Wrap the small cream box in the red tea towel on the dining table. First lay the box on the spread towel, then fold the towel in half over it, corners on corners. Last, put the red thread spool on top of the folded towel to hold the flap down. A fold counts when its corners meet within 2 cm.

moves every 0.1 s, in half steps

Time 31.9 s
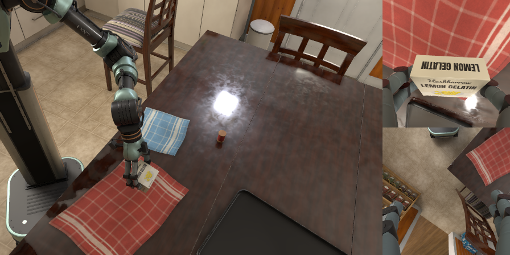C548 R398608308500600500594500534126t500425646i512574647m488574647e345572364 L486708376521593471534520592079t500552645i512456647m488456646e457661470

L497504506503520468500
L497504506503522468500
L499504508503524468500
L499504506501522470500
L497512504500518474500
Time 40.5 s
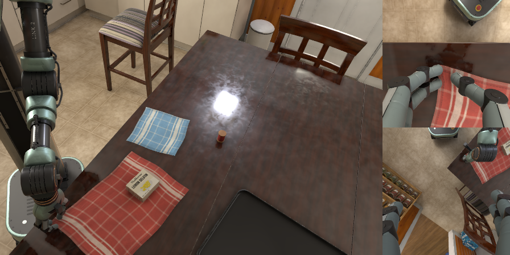C548 R397593308500600500594500534126t500425646i512574647m488574647e345556364 L426722342493600500547503588010t500515645i512487646m488487646e407657419

Lt500497500i500504500m500504500
Li500504500m500504500
Lt500497501i500504500m500505500
Lt500497501i500504500m500505500
Lt500497500i500504500m500505500
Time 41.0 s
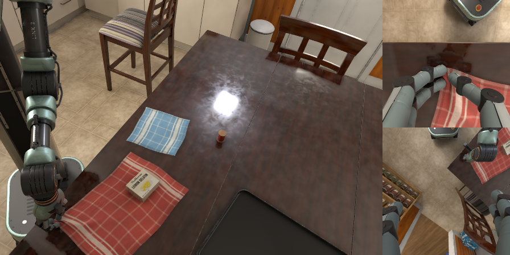C548 R397593308500600500594500534126t500425646i512574647m488574647e345556364 L426722342493600500547504588001t500511645i512493646m488493647e407657419

Lt500496500i500504500m500505500
Lt500495500i500504500m500505500
Li500504500m500505500
Lt500495500i500504500
Lt500495500i500504500
Lt500498499i500501500
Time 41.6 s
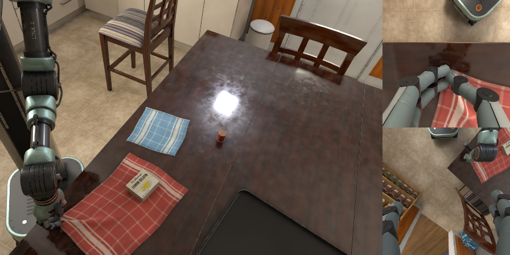C548 R397593308500600500594500534126t500425646i512574647m488574647e345556364 L426722342493600500547504588000t500507646i512497647m488497648e407657419

Lt500487494i500509496m500511495
Lt500477486i500518490m500520489
Lt500470480i500524486m500526485
hold
Lt500475483i500521487
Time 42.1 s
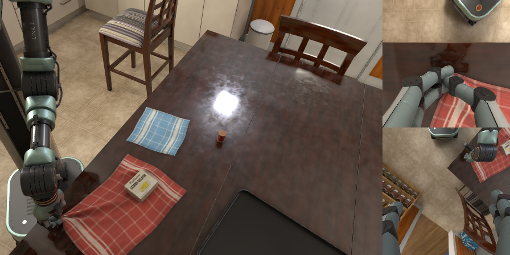C548 R397593308500600500594500534126t500425646i512574647m488574647e345556364 L425722342493600500547504588000t500498642i512503644m488506643e407657419

Lt500478485m500518489
Lt500480486i500517489m500515490
L499494504
L505474505495500503500
L513448506493502507500
L524426514489502508500
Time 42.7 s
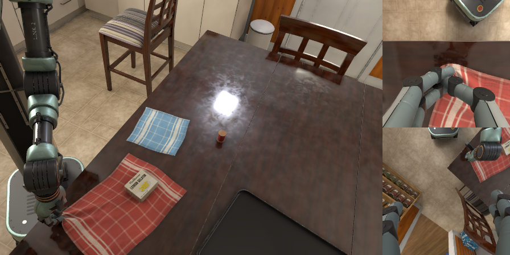C548 R397593308500600500594500534126t500425646i512574647m488574647e345556364 L427717343490599497547507588000t500498642i512504644m488507643e408658421

L533414521487502508500
L541412533486504510500
L543422537486504510500t500507504i500492503m500490504
L526454526m500489504
L508482511i500493502
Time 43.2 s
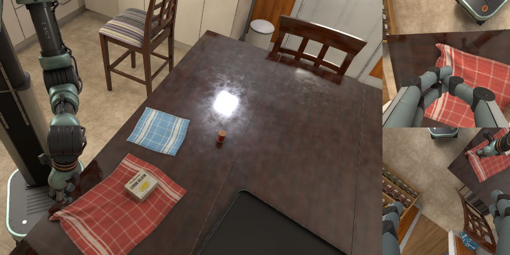C548 R398593308500600500594500534126t500425646i512574647m488574647e345556364 L436699349483598486548520585000t500500643i512500646m488503644e419661430

Li500496501
Lt500507502i500496501m500493502
Lm500492502
hold
Lt500506502i500497501m500493503
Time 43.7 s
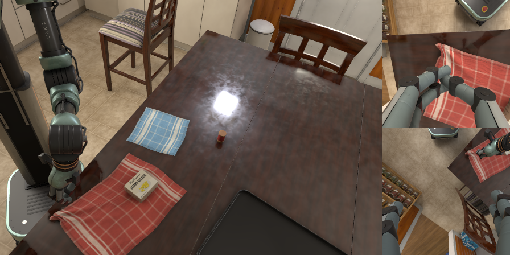C548 R397593308500600500594500534126t500425646i512574647m488574647e345556364 L436698349483598487548520585000t500499642i512499645m488502643e419661430

hold
Lt500506502
hold
Lm500492503
Li500496501
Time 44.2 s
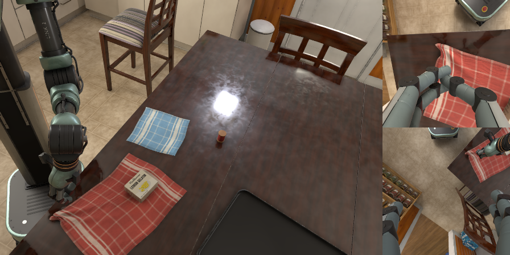C548 R398593308500600500594500534126t500425646i512574647m488574647e345556364 L436699349483598487548520585000t500500641i512499645m488503643e419661430

Lt500507501
L500498502502484502500t500509502i500494502m500490504
L500498502507456507500t500515503i500487503m500483505
L498498502513426510500t500522503i500480503m500476505
L498498502518402513500t500525504i500477504m500472506
L498498502520392515500t500520503i500486501m500477504
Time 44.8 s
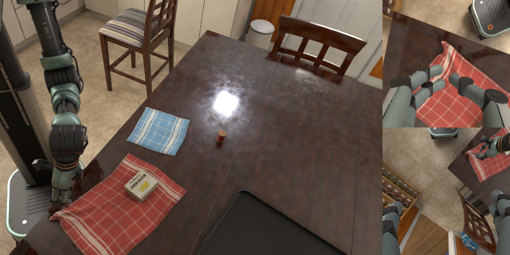C548 R398593308500600500594500534126t500425646i512574647m488574647e345556364 L436699349483598487503514599015t500517643i512483648m488486647e419660430

L498496502520388515500t500508501i500494500m500491501
L498496502518390515500t500501500i500499499
L498498502520388515500t500498500i500501499m500501499
L498498502520388515500m500502499
L498498502520386515500t500498501i500502500
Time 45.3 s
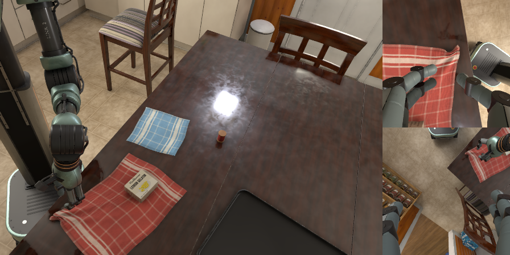C548 R398593308500600500594500534126t500425646i512574647m488574647e345556364 L436698349482598487418493556028t500523644i512478647m488478648e420660430

L498498502520386515500t500498501
L498498502520388515500m500501500
L498498502520390515500
L498498502518394515500t500499500m500502499
L494502499517412509500
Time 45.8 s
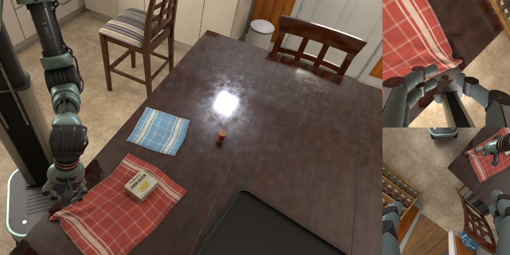C548 R398593308500600500594500534126t500425646i512574647m488574647e345556364 L436699349482597486410478462025t500521645i512480647m488479647e420660430

L486510496516442500500t500499500i500501499
L479516493515466496500
L477520492513476494500
L477520490513476492500
L477520490513476492500
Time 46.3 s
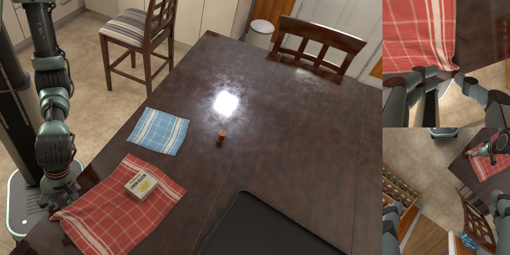C548 R397593308500600500594500534126t500425646i512574647m488574647e345556364 L432703347489599494430488430023t500521645i512481646m488481646e412660425

L479520491513476492500
L479520493513476492500
L479520493513476494500
L479520493513476494500
L485514494509482495500
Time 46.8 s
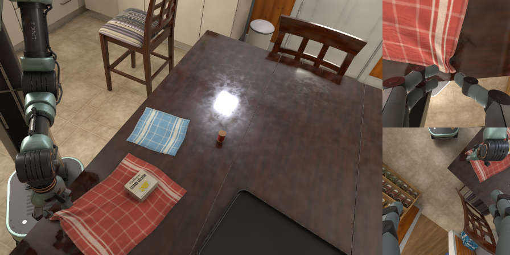C548 R398593308500600500594500534126t500425646i512574647m488574647e345556364 L427709345495600504446501416023t500520645i512481646m488481646e406657418

L492506499505490497500
hold
hold
hold
L498498502
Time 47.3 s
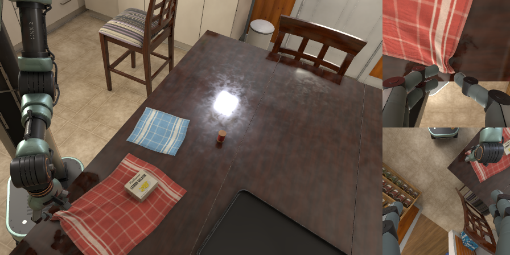C548 R398593308500600500594500534126t500425646i512574647m488574647e345556364 L427710344496600506450503413023t500520645i512481646m488481646e406656417

L498498502500508500500t500503500i500497500m500497500
L498500500498524502500
L498500502498536502500
L499502504498538502500m500499500
L500502502498538502500
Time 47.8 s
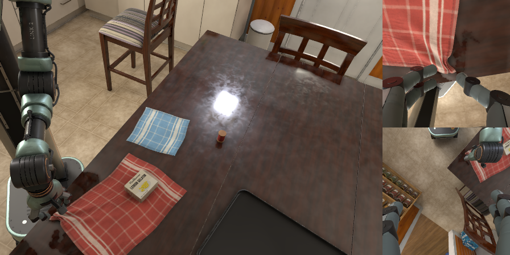C548 R397593308500600500594500534126t500425646i512574647m488574647e345556364 L426711344496600506433502426028t500523645i512478646m488478646e406656417

L500502502496538499500
L500500502496538499500
L497500504498538502500
L500500502498538502500
L500502502498538502500
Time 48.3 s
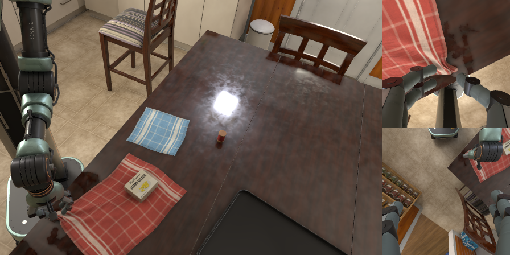C548 R397593308500600500594500534126t500425646i512574647m488574647e345556364 L427711344497600505412500453028t500523645i512478646m488478646e405657418

L500502502498538500500
L497500504498538500500
L497500504498538502500
L498502502498536502500
L500502502498536502500
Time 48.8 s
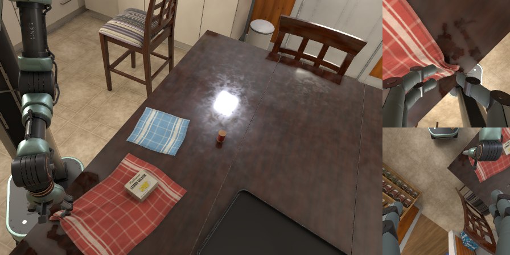C548 R397593308500600500594500534126t500425646i512574647m488574647e345556364 L427712344497600504401498485028t500523645i512478646m488478646e405657419

L500502502498538502500
L500500502498538502500
L498500502498538500500
L498500502496538499500
L497500504496538501500
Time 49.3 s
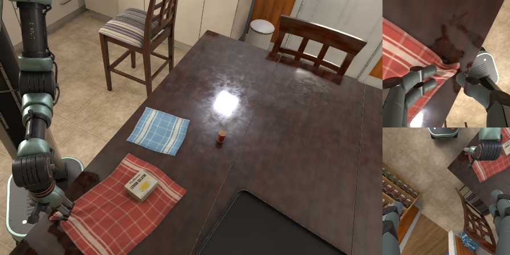C548 R398593308500600500594500534126t500425646i512574647m488574647e345556364 L427713344498600503402497519028t500523645i512478646m488478646e405657420

L499500504498538502500
L500502502498538502500
L500502500498538502500
L500502502498538502500
L500500502498538500500
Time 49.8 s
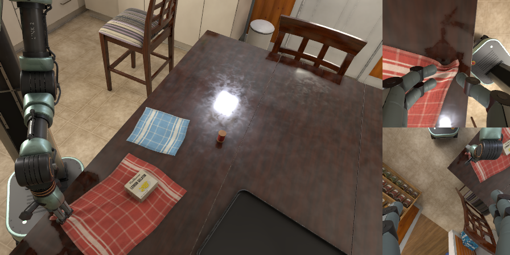C548 R398593308500600500594500534126t500425646i512574647m488574647e345556364 L427714344497600501414496551028t500523645i512478646m488478646e405658420

L499500504498538500500
L498500502498536502500
L500502502498538502500
L500502502498538502500
L499502504498538502500
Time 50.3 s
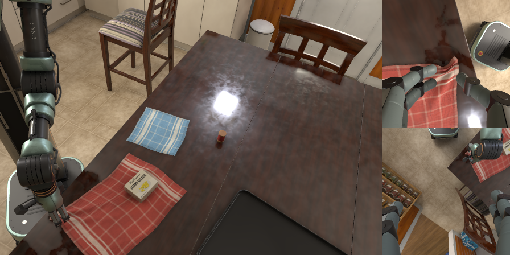C548 R397593308500600500594500534126t500425646i512574647m488574647e345556364 L427715344496600501436497577028t500523645i512478646m488478646e406658421

L499500504498538502500
L500500502496538499500
L498500502496536499500
L498502502498538502500
L498502502498538502500
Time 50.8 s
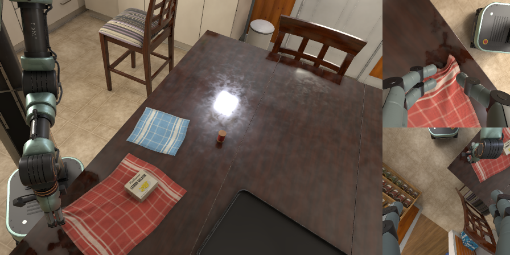C548 R397593308500600500594500534126t500425646i512574647m488574647e345556364 L427716345495600500466499594028t500523645i512478646m488478646e406658421

L500500502498538502500
L500500502498538502500
L500500502498538500500
L498502502498538500500
L498502502498538502500
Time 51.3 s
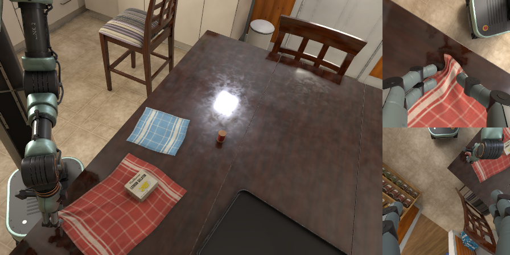C548 R398593308500600500594500534126t500425646i512574647m488574647e345556364 L428716345494600500500500600028t500523645i512478646m488478646e407658421

L500500502498538502500
L500500502498536502500
L500502502498538502500
L500502502498538502500
L500504502498534500500
